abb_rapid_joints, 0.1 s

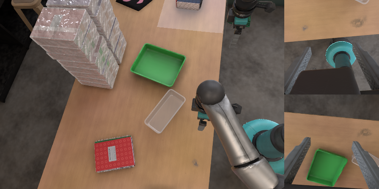R joints 121 63 -106 105 -74 97 -138, 376 -269 338, 0 0 -100, 0 100 0, 80. L joints 102 25 -88 82 -80 98 -123, 457 72 322, 0 0 -100, 0 -100 0, 80. Torso joints 268. Camera 501 284 1070, 23 -32 -92, -96 -20 -17
T_ROB_R: MoveAbsJ [120.5,62.7,-105.9,105.3,-73.8,97.4,-138.3], vmax, fine, tool0;
T_ROB_R: g_MoveTo 80.0;
T_ROB_L: MoveAbsJ [101.8,25.5,-88.2,81.6,-80.4,98.3,-123.0], vmax, fine, tool0;
T_ROB_L: g_MoveTo 80.0;
Set_torso [267.8];

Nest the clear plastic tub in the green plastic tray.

! wait
